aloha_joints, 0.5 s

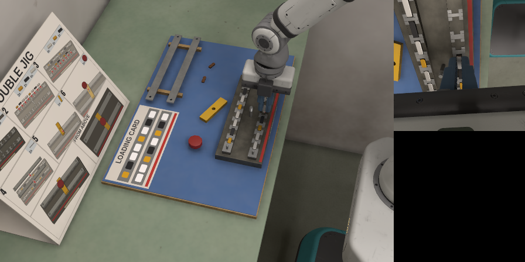R joints 15 12 132 0 36 71, 419 -94 61, 1 0 -100, -100 -6 -1, 7. Torso joints 429. Camera 269 738 991, 23 -59 -77, -94 -33 -3
[0.258, 0.215, 2.300, 0.008, 0.621, 1.242, 0.06, 0.429]

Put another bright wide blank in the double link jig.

[0.259, 0.235, 2.308, 0.007, 0.594, 1.238, 0.00, 0.429]
